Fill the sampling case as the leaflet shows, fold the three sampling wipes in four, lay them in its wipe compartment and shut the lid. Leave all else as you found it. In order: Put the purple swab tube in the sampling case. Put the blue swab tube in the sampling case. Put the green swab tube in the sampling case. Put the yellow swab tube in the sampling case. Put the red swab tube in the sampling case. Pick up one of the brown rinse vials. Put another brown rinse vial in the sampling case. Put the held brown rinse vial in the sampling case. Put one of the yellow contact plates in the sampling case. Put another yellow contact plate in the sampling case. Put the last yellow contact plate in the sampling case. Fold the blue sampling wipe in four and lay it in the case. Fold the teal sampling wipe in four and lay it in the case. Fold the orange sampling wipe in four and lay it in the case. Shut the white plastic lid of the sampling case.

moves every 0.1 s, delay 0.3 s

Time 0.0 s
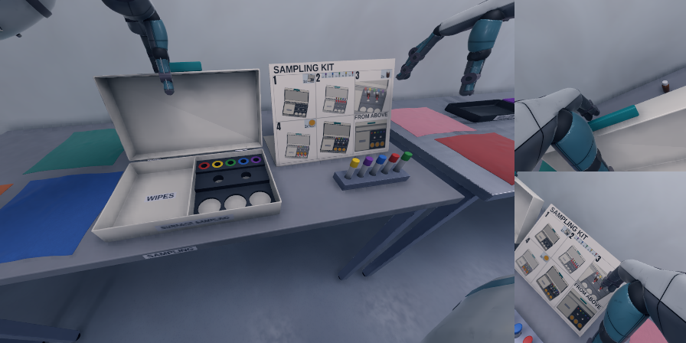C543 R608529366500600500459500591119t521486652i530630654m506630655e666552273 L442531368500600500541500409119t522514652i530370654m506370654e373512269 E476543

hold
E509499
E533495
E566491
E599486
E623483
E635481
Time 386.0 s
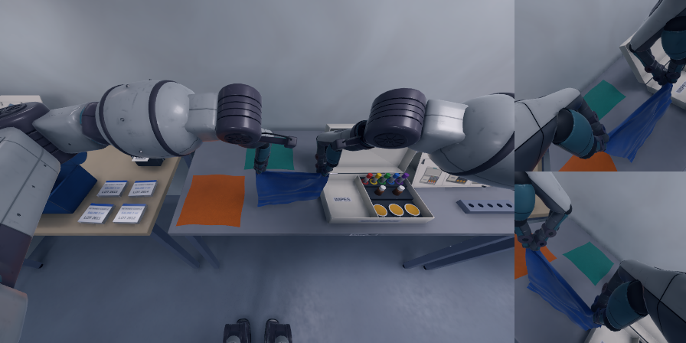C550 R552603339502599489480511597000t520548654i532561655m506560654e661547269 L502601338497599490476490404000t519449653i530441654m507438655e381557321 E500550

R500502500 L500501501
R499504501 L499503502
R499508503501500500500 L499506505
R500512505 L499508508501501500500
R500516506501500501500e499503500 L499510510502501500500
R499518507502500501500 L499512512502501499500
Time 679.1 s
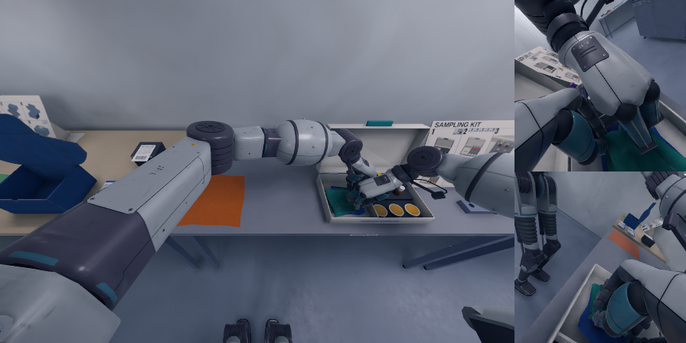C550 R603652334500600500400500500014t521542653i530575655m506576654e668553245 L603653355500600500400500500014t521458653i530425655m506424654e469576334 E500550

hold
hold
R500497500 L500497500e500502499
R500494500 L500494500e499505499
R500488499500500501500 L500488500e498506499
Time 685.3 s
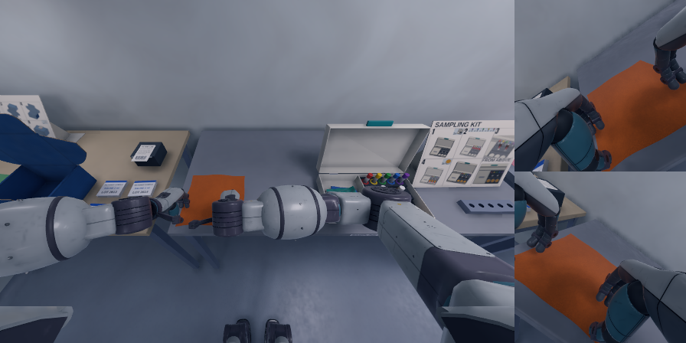C550 R474658326500600500495500600041t521527653i530588654m506589654e590613308 L425658328500600500500500400041t521473653i530411654m506411654e330561248 E500550

hold
R500501501 L500501500
R501503500e501498501 L501503500
R501506499e502499500 L501506499499500500500
R501508499 L502508499
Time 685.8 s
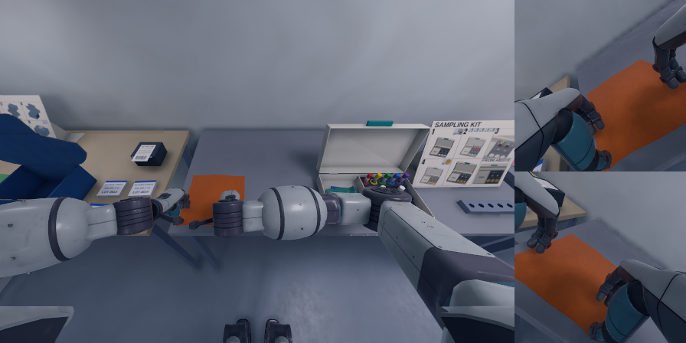C550 R474658327500600500495500600041t521527653i530588654m506589654e590613308 L425658328500600501500501400041t521473653i530411654m506411654e330561248 E500550

R501507499 L502507499
R501504499 L501504499
L500502499
L500501499499499500500
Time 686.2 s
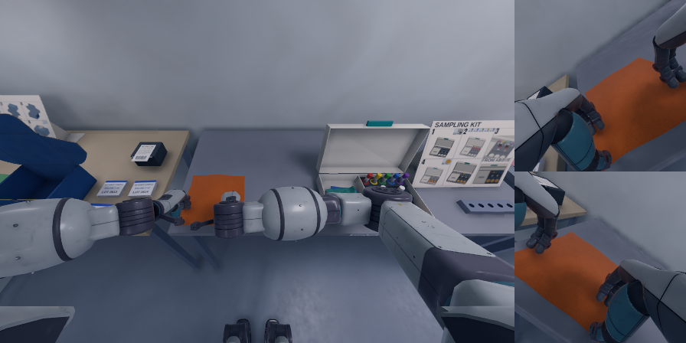C550 R475661326500600500495500600041t521527653i530588654m506589654e591613307 L425661328500600500500500400041t521473653i530411654m506411654e331562249 E500550

R500501500500501500500
L500500500500500500500
R500500500
L500500500
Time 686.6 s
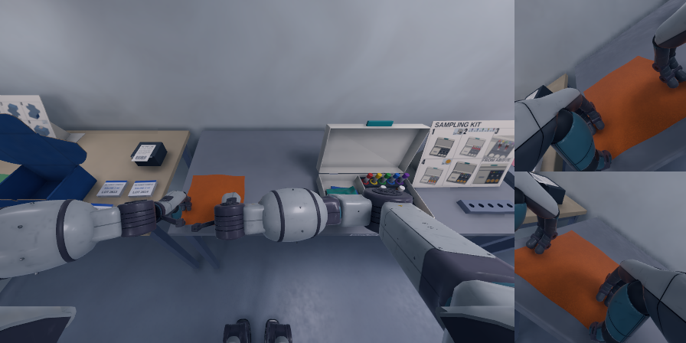C550 R475661326500600500495500600041t521527653i530588654m506589654e591614307 L426662327500600499500499400041t521473653i530411654m506411654e331563250 E500550

hold
R500501500 L500501500
R500502500 L500502500
R500503500 L500502500
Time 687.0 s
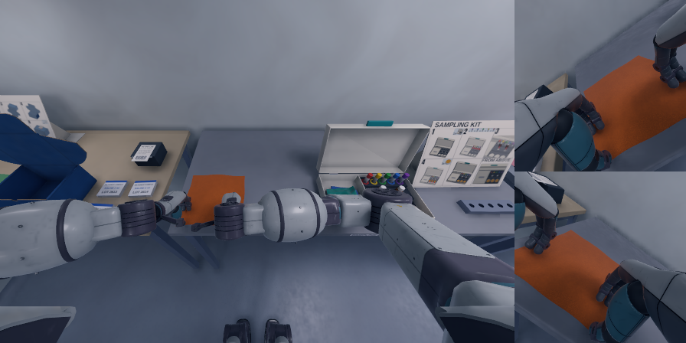C550 R475661326500600500496500600041t521527653i530588654m506589654e591614307 L425662327500600499500499400041t521473653i530411654m506411654e331563250 E500550

L500502500
R500502500 L500503500
R500502500 L500503500
R500503500 L500502500
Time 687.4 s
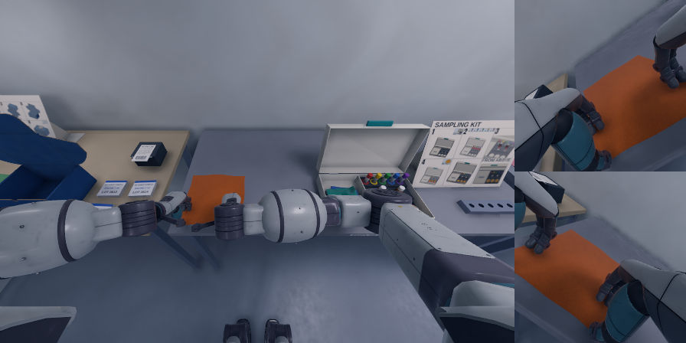C550 R475662326500600500496500600041t521527653i530588654m506589654e591614307 L426662327500600499500499400041t521473653i530411654m506411654e331563250 E500550

L500503500
R500503500
Ri500501500 Li500500501
R500502500t501500501i500501501
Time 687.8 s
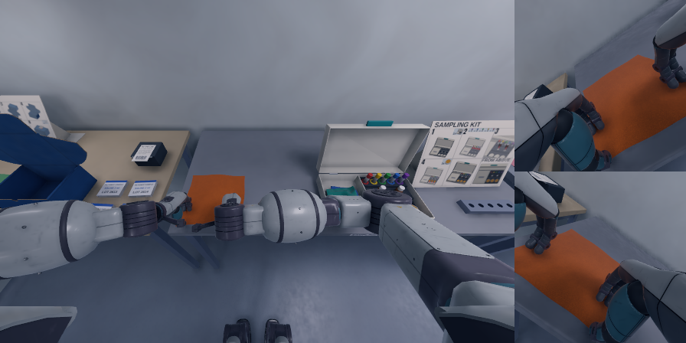C550 R475663326500600500496500600041t521527653i530588654m506588654e591614307 L426663328500600500500500400041t521473653i530411654m506412654e331564250 E500550

L499502500t500500501
Rm499501501
Rm499500500
Rt501499500i500501500 Li500499500
hold
Rt501502500i500498500m501498500 Lt500497499i500503500m500501500
Rt501505500i500495500m501495500 Lt500494499i500506500m500504500
hold
R500502500t500506500i500494500m500495500 L500502500t500496500i500506500m500504500
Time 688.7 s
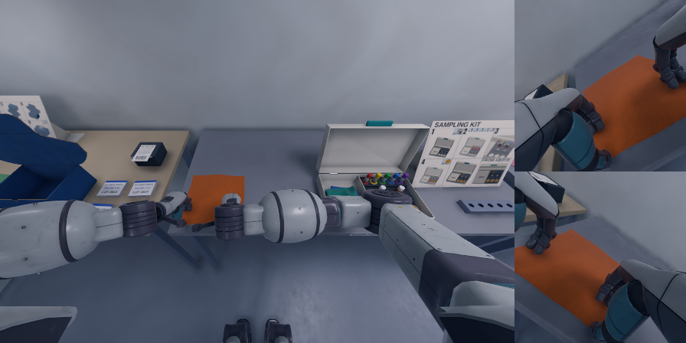C550 R475663326500600500496500600040t521528653i530588655m505588654e591614307 L426663328500600499500499400040t521472654i530411655m506412654e331563250 E500550

Rt500506500i500494500m500495500 Lt500497500i500506500m500504500
Rt500506500i500494500m500495500 Li500505500m500504500
Rt500506500i500494500m500495500 Lt500497500i500506500m500504500
Rt500507499i500494500m500495500 L499503500t500497500i500505500m500504500
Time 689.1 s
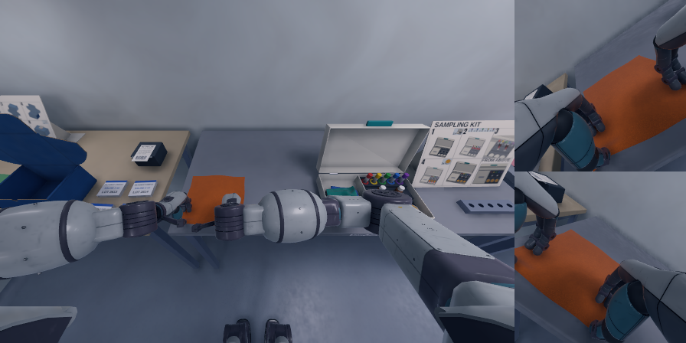C550 R475662326500600500496500600031t521531654i530583655m506583654e591614307 L426663328500600500500500400029t521467653i530418655m506416654e331563250 E500550

R500502501t500507499i500494500m500495500 Lt500497500i500505500m500504500
Rt500507499i500494499m500495500 Lt500496500i500505500m500504500
Rt500505500i500494500m500495500 L499502499t500496500i500505500m500504500
R500502500t500504500i500495500m500495500 Lt500496500i500505500m500504500
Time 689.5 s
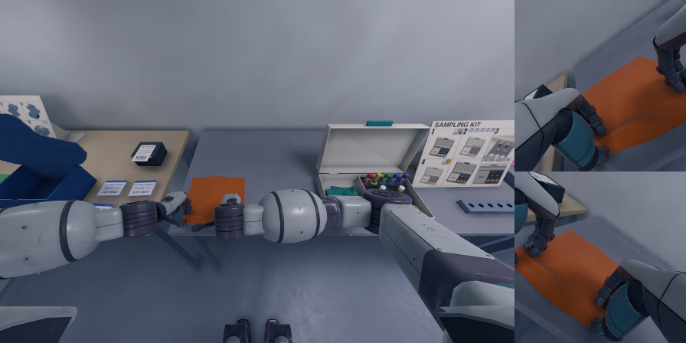C550 R475662326500600500496500600019t521537654i530575655m506577654e591614307 L426663328500600500500500400020t522464653i530425655m506421654e331563250 E500550

Rt500504500i500495500m500495500 Lt500496500i500505500m500504500
R500503500t500505500i500494500m500495500 Lt500496500i500505500m500504500
Rt500505500i500494500m500495500 L499503500t500496500i500505500m500504500
Rt500506500i500494499m500495500 Lt500496500i500505500m500504500
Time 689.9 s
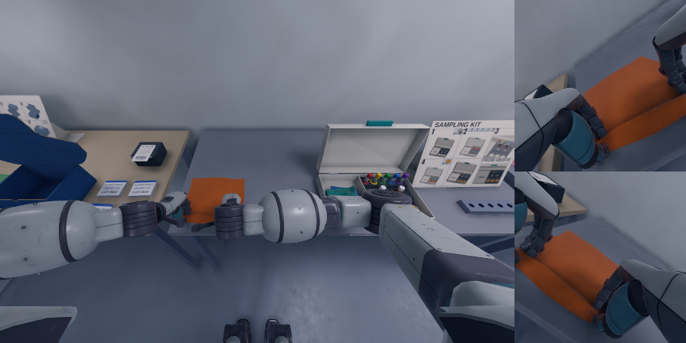C550 R475662326500600500496500600007t521542653i530568655m506571655e591614307 L426663328500600500500500400011t522460653i529431655m506426654e331563250 E500550

Rt500506500m500495500 Lt500495500i500505499m500505500
R500502501t500507499m500495499 Lt500495500m500505500
Rt500508499m500496500 L499502501t500494500m500505500
Rt500506499i500499500m500499500 Lt500499499m500505500
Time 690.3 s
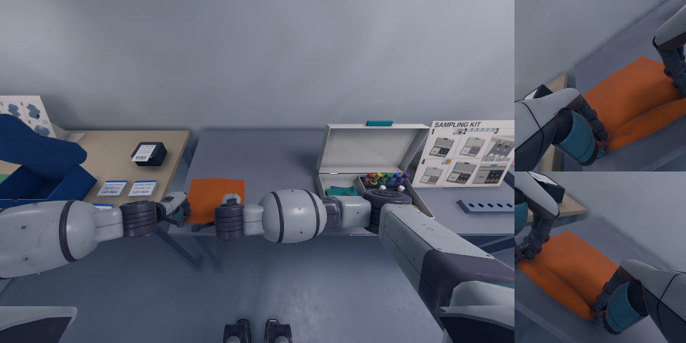C550 R475662326500600500496500600000t521546654i530562655m506565655e591614307 L426663328500600499500499400002t522456653i530436655m506431654e331563250 E500550

Rt501514495i500492497m500497498 L499503501t500499499m500505500
Rt503525490i499484493m500493496 Lt500491497i500504498m500501499
Rt504532486i498478490m501491495 Lt502480494i500511496m500503497
Lt503469489i499517493m500506496
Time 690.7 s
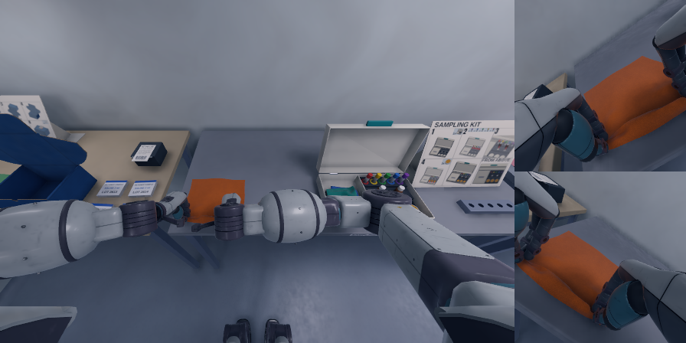C550 R475662326500600500496500600000t521549654i530564655m506561655e591614307 L426663328500600499500499400000t522455654i530437655m506437655e331563250 E500550

R501502500 Lt504469488i499519492m500507496
Li498519491
R500503500 L499502500t505471488i500520491m501508496
Lt506471488
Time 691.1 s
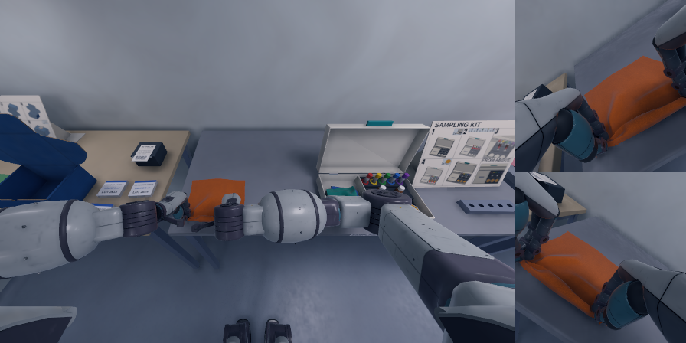C550 R475663326500600500496500600000t520553653i531562655m507559653e591614307 L426663328500600499500499400000t521451653i530438655m506437654e331563250 E500550

hold
R500502500
L499503500
hold
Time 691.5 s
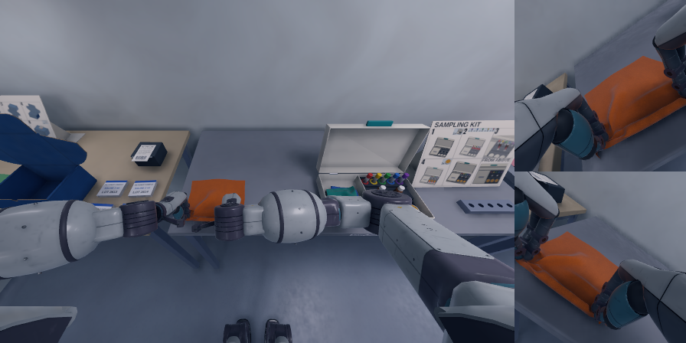C550 R475663326500600500496500600000t521553653i532562655m507559654e591615307 L426663328500600499500499400000t519447652i530438655m506440652e331563250 E500550

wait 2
R500501500 L499501501
R500499501 L499499501
R500495501 L499495501
R500491501500499500500 L500491501
R500488501 L500488501
R500487501 L500487502
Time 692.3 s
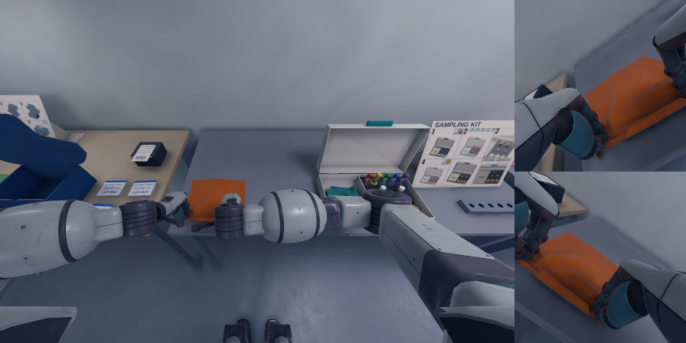C550 R475662326500600500496500600000t521553653i532562655m507559654e591614306 L426662327500600499500499400000t519447652i530438655m506440653e331563249 E500550

R500488501 L500488502
R500490501 L500490501
R500493501e500495505 L500493501
R500496501 L500495500501500500500t504487496i499508496m501501500
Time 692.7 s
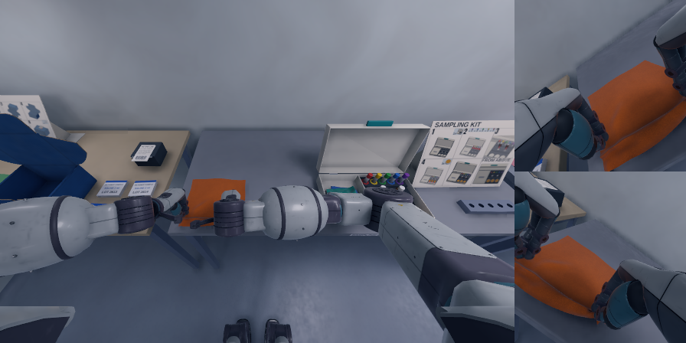C550 R475656327500600500495500600000t521553653i532562655m507559654e591613308 L426656328500600499500499400000t519447652i530438655m506440653e330561249 E500550

L500498500
Lt503489496i499507496m500500499
R500500500 Lt502494497i500505498m499499500
Lt502497498i500504498m499499500
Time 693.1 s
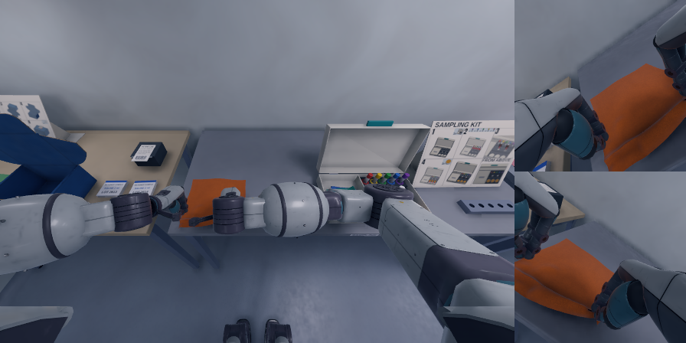C550 R475654327500600500495500600000t521553653i532562655m507559654e591611309 L426654328500600500500500400000t520447652i530436655m506439653e330560248 E500550

Lt501500499i501502499m500498501
Lt501502500i501500500
Lt501502500m499497501
L502501498t501507501i501494501m499492502
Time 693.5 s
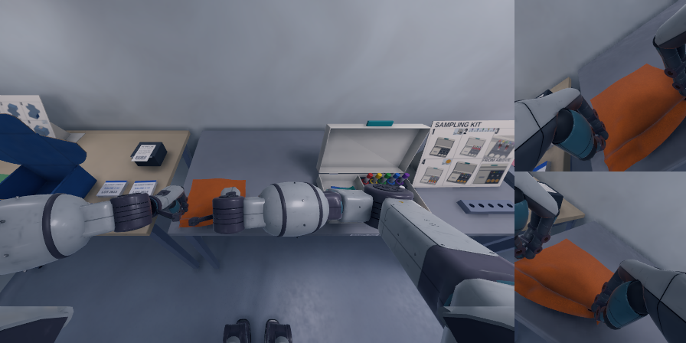C550 R475654327500600500495500600000t521553653i532562655m507559654e591611309 L426654328500600500500500400000t520448652i531436654m505438653e330560248 E500550

L503501497t500518501i501483501m499481502
L503502496t501523501i499483500m500478501
L503502496499501499500t500519501i499480500m501482500
hold
L500500500500500500500t500504500i499493500
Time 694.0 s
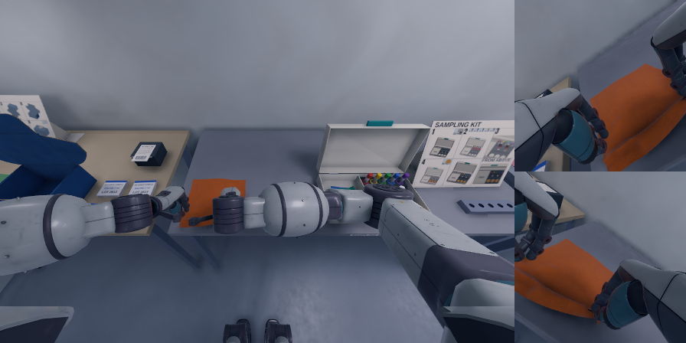C550 R475654327500600500495500600000t521553653i532562655m507559654e591611309 L426654328500600500500500400013t520459653i532426655m504425655e330561248 E500550

L500500500
Lt501500500
Lt501499500i499501499m500500499
hold
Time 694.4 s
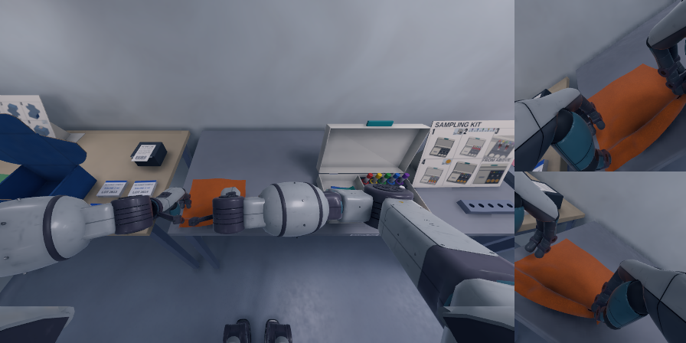C550 R475654327500600500495500600000t521553653i532562655m507559654e591611309 L427655327500600500499500400042t520473653i531411655m505411655e330561248 E500550

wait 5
L500501500
L501502499
L502505498
L502507498
L501509499
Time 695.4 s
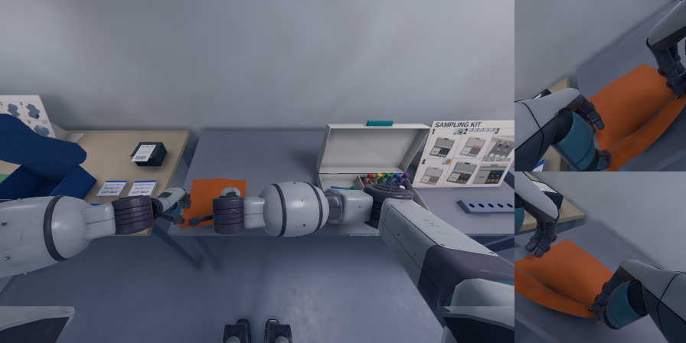C550 R475654327500600500495500600000t521553653i532562655m507559654e591611309 L427655327500600500500500400040t521472653i529412654m505411654e330561248 E500550

L501510498
L501510498
L501508500
L500506500
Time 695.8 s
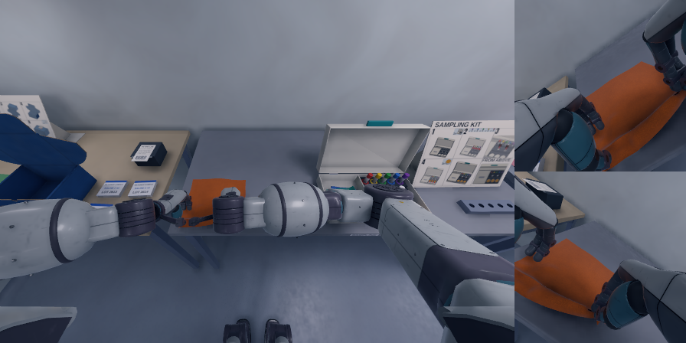C550 R475654327500600500495500600000t521553653i532562655m507559654e591611309 L428659326500600499500499400040t521472653i529412654m505411654e331563249 E500550

L500504500500499501500
hold
hold
hold
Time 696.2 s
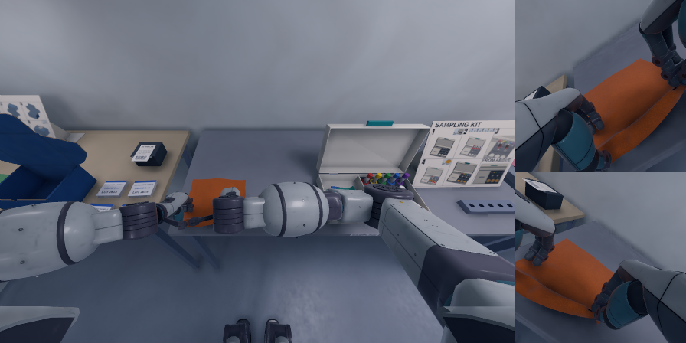C550 R475654327500600500495500600000t521553653i532562655m507559654e591611309 L428661326500600500500500400040t521472653i529412654m505411654e331564250 E500550

hold
L500501500
L500502500
L500502500
L500502500
L500503500
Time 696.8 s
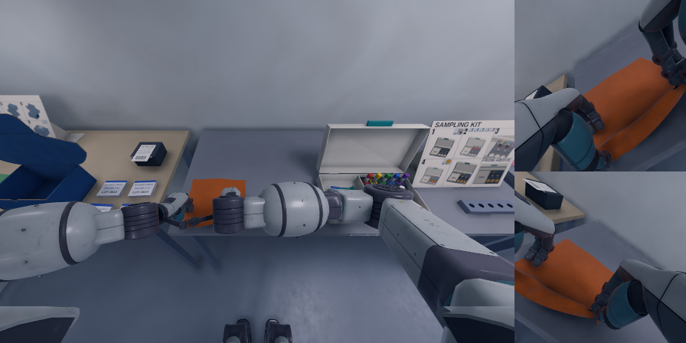C550 R475654327500600500495500600000t521553653i532562655m507559654e591611309 L428662326499600500500500400040t521472653i529412654m505411654e331565250 E500550

L500503500
L500502500
Lt500498500
L500503500t501494500i500503500m500502500
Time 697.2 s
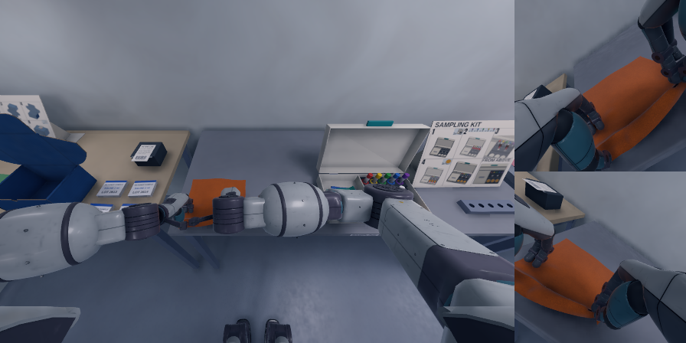C550 R475654327500600500495500600000t521553653i532562655m507559654e591611309 L428663326499600500500500400040t521472653i529412654m505411654e332565250 E500550

Lt501491498i500505499m500503499
L500502500
Lt501494499i500503500
Lt500500501i500500501m500501501
Lt499503501i500499501m500500501
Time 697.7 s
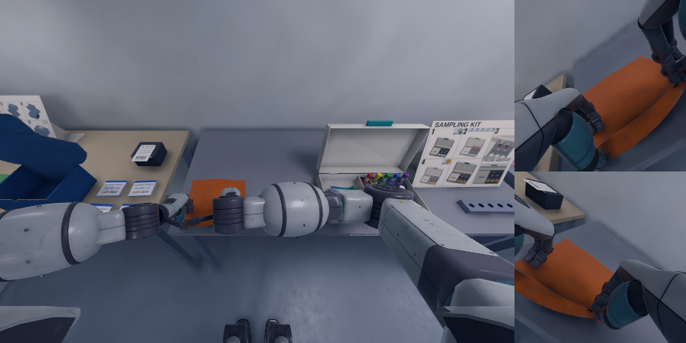C550 R475654327500600500495500600000t521553653i532562655m507559654e591611309 L428663326500600499500499400030t522466652i529415653m505414653e332565251 E500550

Lm500501501
Li501499500
hold
Lt500501501
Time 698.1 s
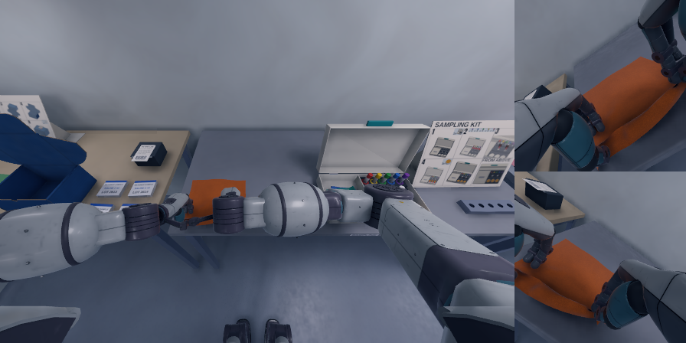C550 R475654327500600500495500600000t521553653i532562655m507559654e591611309 L428663326500600500500500400030t522466652i529416654m505414654e332565250 E500550

hold
Lt500494499i500504499m500502499
Lt501484496i499510498m501506498
Lt502475492i499517496m501509497
Lt502477493i499515496m501508498
L500501500t502485495i500511497m500507499
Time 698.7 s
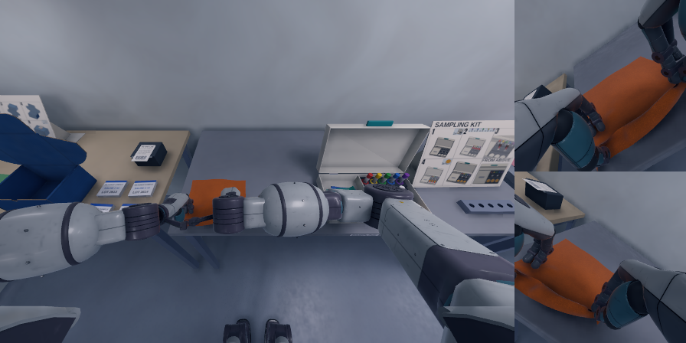C550 R475654327500600500495500600000t521553653i532562655m507559654e591611309 L428663326499600499500499400027t522465652i530418653m505416654e332565250 E500550

L500501500i500508498m500505499
Lt501490496i500510497m500505499
L500502500t501489496i500511497m500504499
Lt501488496i500512496m500504500
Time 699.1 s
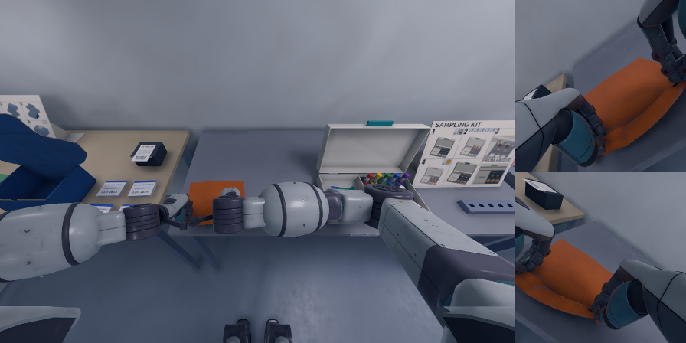C550 R475654327500600500495500600000t521553653i532562655m507559654e591611309 L428663326499600500500500400000t523446648i529428652m506426652e332565250 E500550

Lt501487496m500503500
Lt502487496i500513496m500504500
Lt502489496
Lt502488495i499512496m500504499
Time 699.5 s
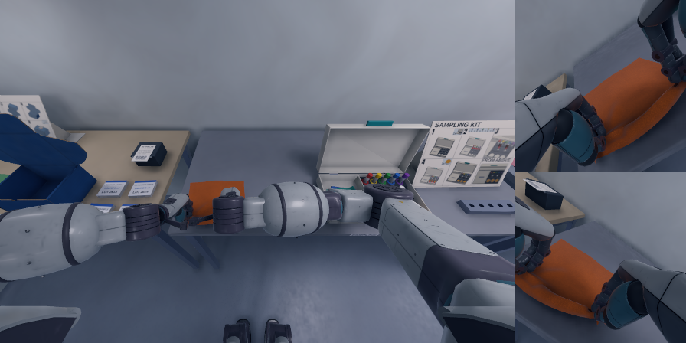C550 R475654327500600500495500600000t521553653i532562655m507559654e591611309 L428663326500600500500500400000t522443647i530431652m506430651e332565251 E500550

Li499513495m500504499
L500503500t503487495
hold
Li499514495m500503500
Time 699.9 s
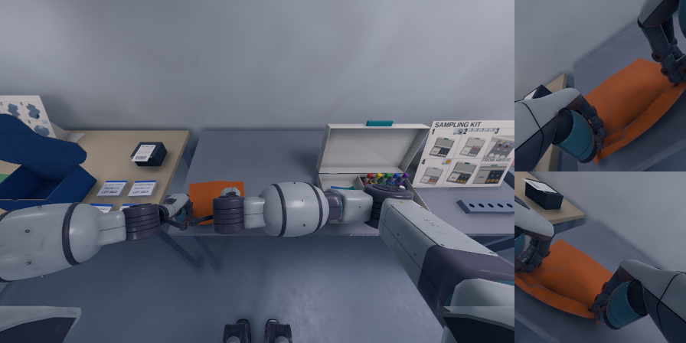C550 R475654327500600500495500600000t521553653i532562655m507559654e591611309 L428663326500600500500500400000t520442648i530432653m506433651e332565251 E500550

Lt504486494m500503499
hold
L499500500500500500500t504485494i500515494m500503499
hold
L499499501
L499494501t504485494i499516494m500504499
L499489501t504485493
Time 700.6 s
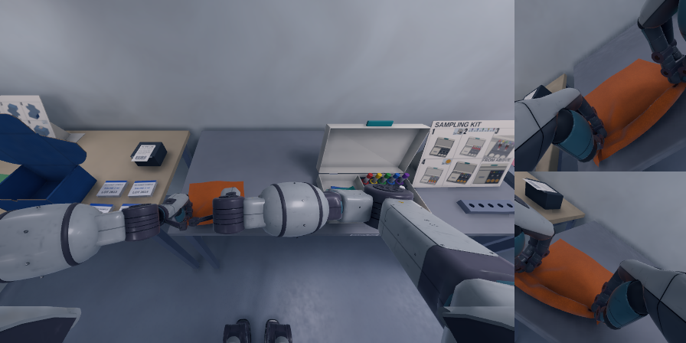C550 R475654327500600500495500600000t521553653i532562655m507559654e591611309 L428663326500600500500500400000t520442649i530432653m506435652e332565250 E500550

L499486502t504484493m501504498
L499486502500501500500i498517493m501505498
L499490501t501509504i499500501m500499502
L500495501t501507504i499503501m500501502
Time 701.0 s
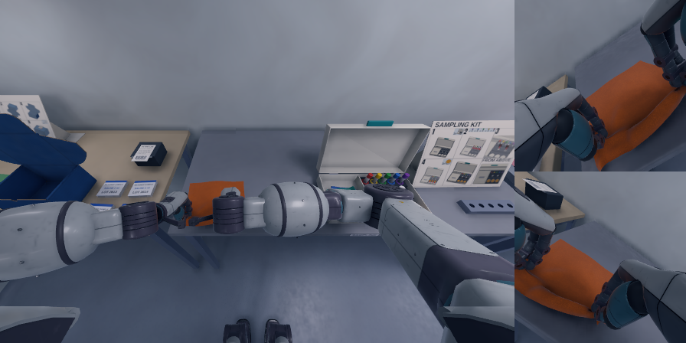C550 R475654327500600500495500600000t521553653i532562655m507559654e591611309 L428659326500600500500500400000t521442649i531432654m506436652e331563249 E500550

Lt501505504m500502502
L500500500t501498500i500506498m500501500
L500500500t502492497i500508496m500502498
Lt501501498i500499498m500494499
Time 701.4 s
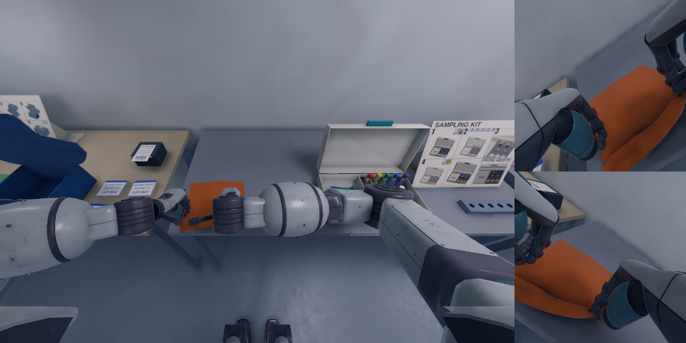C550 R475654327500600500495500600000t521553653i532562655m507559654e591611309 L427656327500600500499500400000t521448653i530433655m506436654e331562248 E500550

L501501498500499500500t500517501i500485501m500484501
L502502497t501522501i500479500m500477502
L502503496501498500500t500524501i500479500m500484500
L501503496i500487500m500487500
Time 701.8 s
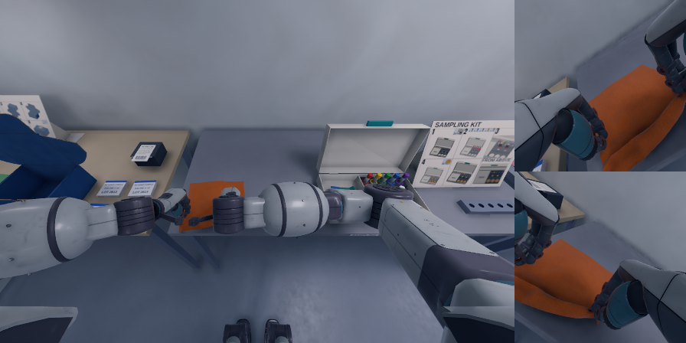C550 R475654327500600500495500600000t521553653i532562655m507559654e591611309 L428656327500600500500500400000t521450652i530431654m506431654e331562248 E500550

L501503495500498500500
L502502496m500495500
L502501498500499500500
hold
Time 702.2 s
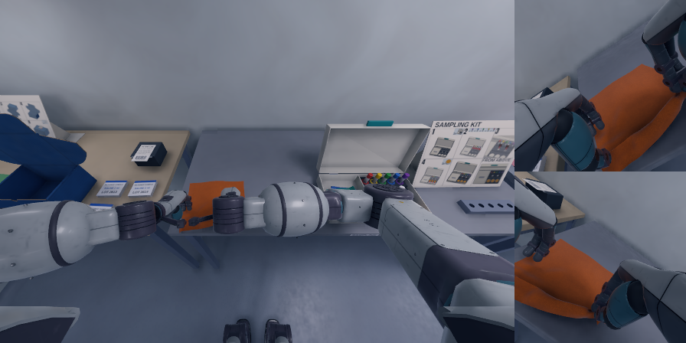C550 R475654327500600500495500600000t521553653i532562655m507559654e591611309 L428657325500600501503501400042t521473653i530410655m506411655e331563249 E500550

hold
hold
hold
hold
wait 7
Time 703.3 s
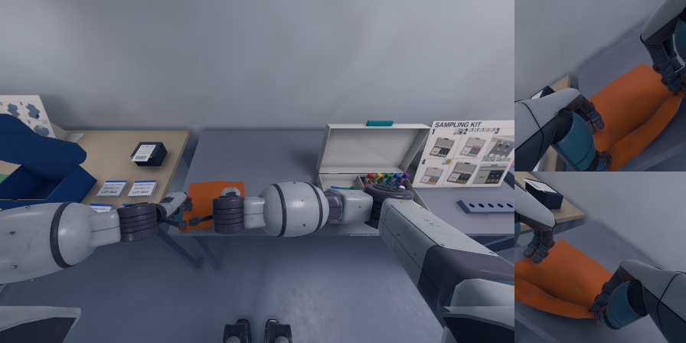C550 R475654327500600500495500600000t521553653i532562655m507559654e591611309 L429657324500600501503501400045t521474653i530409655m506409654e331564249 E500550

hold
L499502500
L499504500
L500507500
L500509499
L500508499
L500505500
L500502500
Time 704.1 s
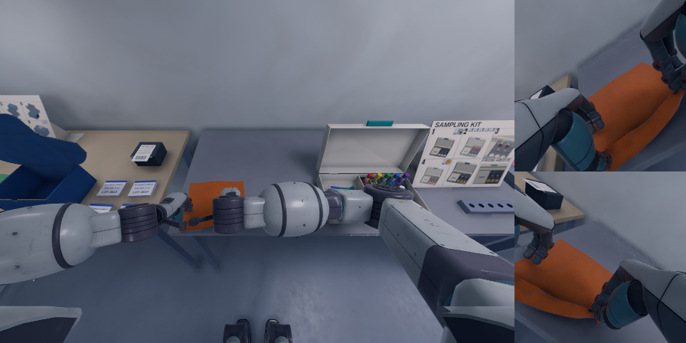C550 R475654327500600500495500600000t521553653i532562655m507559654e591611309 L429660324500600501503501400045t521474653i530409655m506409654e331565249 E500550

hold
hold
L500501500
L500502500
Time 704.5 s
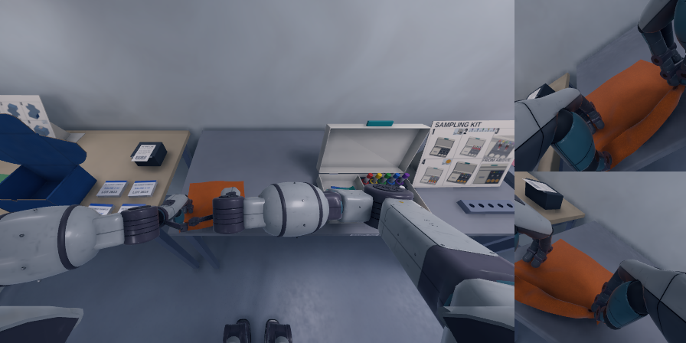C550 R475654327500600500495500600000t521553653i532562655m507559654e591611309 L428661324500600501503501400045t521474653i530409655m506409654e331565249 E500550

L500503500
L500503500
L500503500
L500503500
L500504500
